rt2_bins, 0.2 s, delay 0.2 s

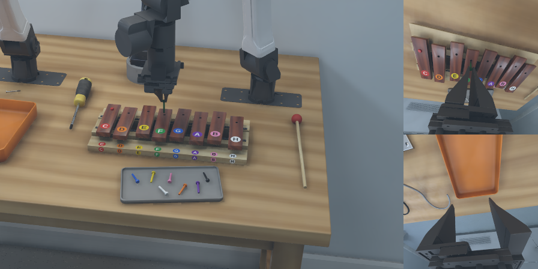R 400 -297 127, 3 -1 -100, -1 100 -1, 75. L 249 87 86, 2 1 -100, -3 100 1, 7. Camera 1522 289 816, -84 -8 -54, -11 99 4

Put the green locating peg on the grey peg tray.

0 128 128 128 128 128 128 0 127 129 129 129 129 128 236
